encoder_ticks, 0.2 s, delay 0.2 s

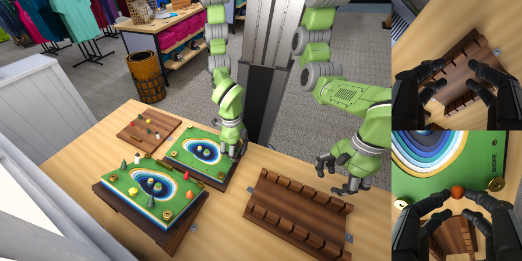R joints -32 6 43 59 143 126 0, 485 99 76, 3 17 -98, -98 17 0, 20, tips 19 -16 147, 18 19 147, -18 16 146, -18 -16 146. L joints 26 -6 64 56 116 153 -42, 475 391 131, 0 -1 -100, 67 74 -1, 34, tips 18 25 147, 18 -25 147, -18 -24 146, -18 24 146. Torso joints 769. Base. Camera 873 235 622, -55 -44 -71, -54 83 -10
1679,2116,2537,2720,3676,3485,2045,20,19,-16,147,18,19,147,-18,16,146,-18,-16,146,2346,1982,2776,2690,3369,3787,1566,34,18,25,147,18,-25,147,-18,-24,146,-18,24,146,769,0,0,2048

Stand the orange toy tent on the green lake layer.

1678,2117,2525,2721,3685,3469,2054,18,19,-17,147,18,17,147,-18,17,147,-18,-16,146,2346,1982,2776,2690,3369,3787,1566,33,19,25,146,18,-25,147,-18,-24,146,-18,24,146,769,0,0,2048
